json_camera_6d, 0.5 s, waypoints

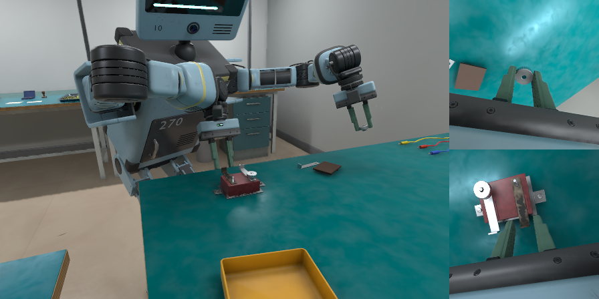R -2 40 747, 16 98 -8, -95 13 -30, 30. L 426 -74 824, 32 94 9, 81 -22 -55, 26. Base. Camera 348, -2 -94 -34
{"right": {"position": [-0.002, 0.040, 0.747], "rotation": [0.284, -0.119, -0.951, -0.946, 0.128, -0.299], "gripper": 0.030}, "left": {"position": [0.426, -0.074, 0.824], "rotation": [0.500, -0.246, 0.830, 0.805, -0.222, -0.550], "gripper": 0.026}, "base": [0.000, 0.000, 0.000]}

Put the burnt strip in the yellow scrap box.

{"right": {"position": [-0.002, 0.054, 0.751], "rotation": [0.287, -0.119, -0.951, -0.945, 0.130, -0.301], "gripper": 0.030}, "left": {"position": [0.426, -0.074, 0.825], "rotation": [0.500, -0.246, 0.830, 0.805, -0.222, -0.550], "gripper": 0.017}, "base": [0.000, 0.000, 0.000]}
